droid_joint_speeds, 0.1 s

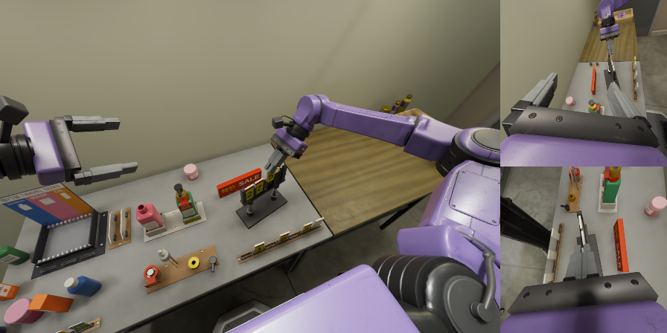R joints 109 69 65 101 111 86 -108, 464 -235 1081, -15 63 -76, 97 23 0, 4. L joints 127 70 70 120 126 44 -73, 485 106 1280, 33 -84 -44, -90 -14 -41, 94. Torso joints 844. Base. Camera 122 -29 1555, 60 -24 -76, -37 -93 0

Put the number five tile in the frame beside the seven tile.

[-0.04, -0.01, -0.02, -0.01, 0.01, -0.05, -0.01, 1.00, 0.00, 0.00, 0.00, 0.00, 0.00, 0.00, 0.00, 0.00, 0.000, 0.000, 0.000, 0.00]
